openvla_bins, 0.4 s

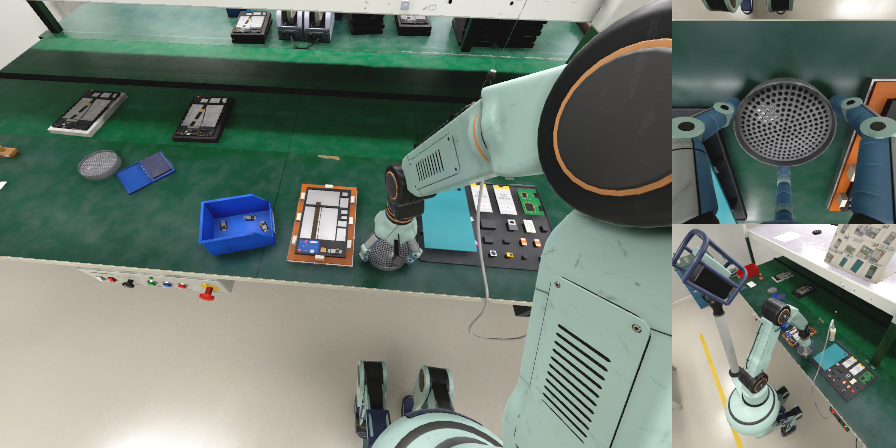R 130 58 695, -1 53 85, -82 -49 30, 104, tips 0 -61 147, 55 31 147, -49 28 147. Base. Head 5 58. Camera 636, 0 -53 -85

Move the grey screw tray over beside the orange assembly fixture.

128 128 128 128 128 128 192 128 117 128 142 136 127 114 137 129 128 128 128 128 128
